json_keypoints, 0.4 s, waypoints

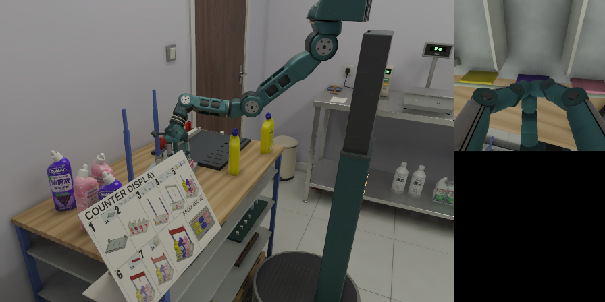R 534 303 104, -12 8 -99, -23 -97 -5, 0, tips 0 -6 153, 6 3 152, -7 4 151. Base. Camera -178 1353 718, 39 -83 -41, -90 -44 2
{"arm": {"points": [548.6, 294.1, 222.3, 536.6, 313.0, 104.0, 532.0, 293.5, 103.0], "thumb": [0.0, -5.8, 152.5], "index": [5.9, 3.4, 151.6], "middle": [-6.7, 3.9, 150.9]}, "base": [0.0, 0.0, 0.000]}

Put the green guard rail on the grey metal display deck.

{"arm": {"points": [549.7, 294.3, 212.8, 538.3, 315.7, 94.6, 532.5, 291.1, 93.4], "thumb": [0.0, 9.9, 144.0], "index": [-11.1, -6.6, 139.5], "middle": [8.5, -5.2, 140.5]}, "base": [-0.2, 0.0, 0.000]}
